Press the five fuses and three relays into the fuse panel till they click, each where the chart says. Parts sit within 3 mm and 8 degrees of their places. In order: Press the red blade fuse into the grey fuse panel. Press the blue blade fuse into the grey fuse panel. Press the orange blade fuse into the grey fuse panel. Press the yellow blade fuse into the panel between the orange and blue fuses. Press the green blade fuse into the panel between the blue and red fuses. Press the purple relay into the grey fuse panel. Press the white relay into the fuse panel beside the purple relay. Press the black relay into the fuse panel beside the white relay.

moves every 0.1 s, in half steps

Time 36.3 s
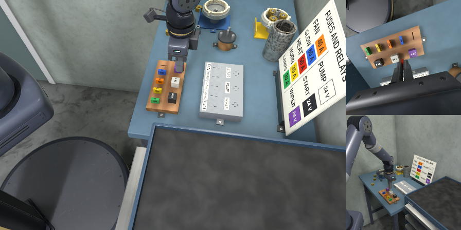C556 R508634381500600500515500599006e453511366

R564500422
R562500424
R562500424
R556500432
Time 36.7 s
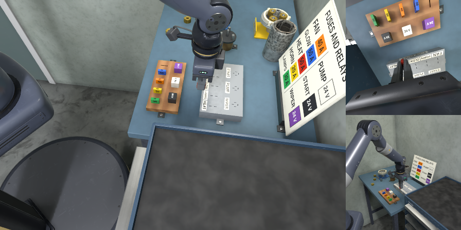C556 R520634366499600501515500599006e460516357

R548504442
R533508459
R518512476
R507508488
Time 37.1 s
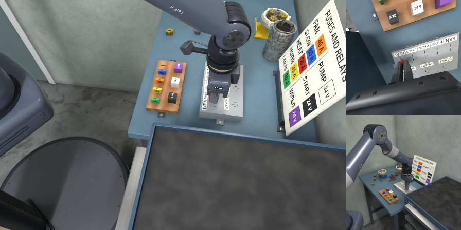C556 R528637356499600500515500599006e465521352

R502502496
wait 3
R498498501
R497498502
R497498502
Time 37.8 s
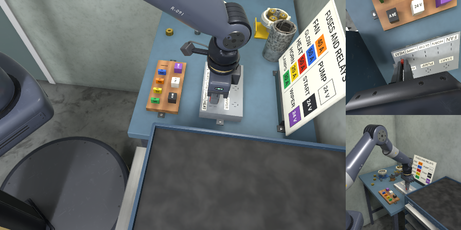C556 R528637356500600500515500599006e465522351

hold
R498498501
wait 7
R499500498
hold
hold
hold
hold
hold
hold
R497502495
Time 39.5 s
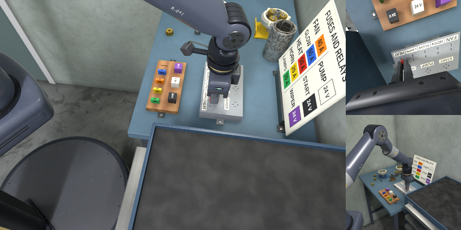C556 R528637356500600500515500599006e465522351

R495506492
R496508491
R499506496
R502506499
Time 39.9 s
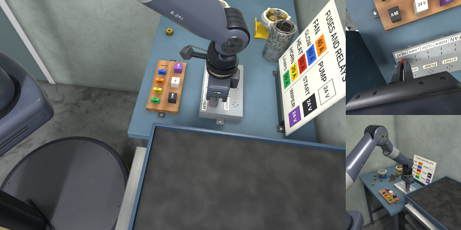C556 R528639355500600500515500599006e466522351

R503508498
R502512499
R501516497
R501516497
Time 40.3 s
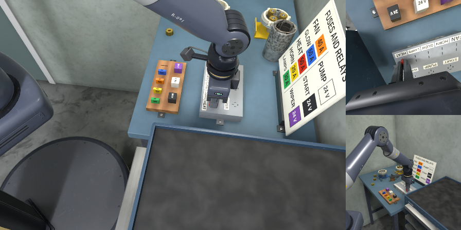C556 R528640355499600501515500599006e466523351

hold
hold
R502518499
R502520499
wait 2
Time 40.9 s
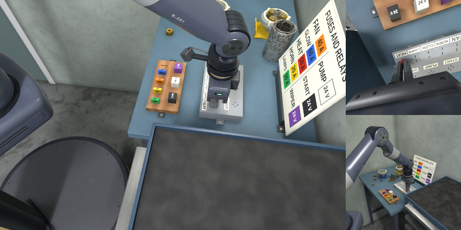C556 R528640355499600500515500599006e467524351

R502528499
R502534499
R502542499
R504544499
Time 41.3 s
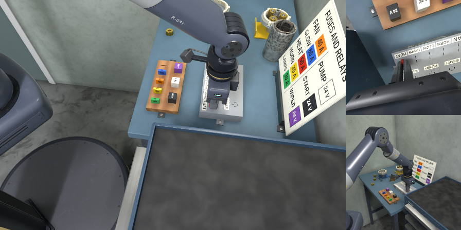C556 R528641355500600500515500599006e467525351

hold
hold
R504542499
R504544499
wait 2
R504504499
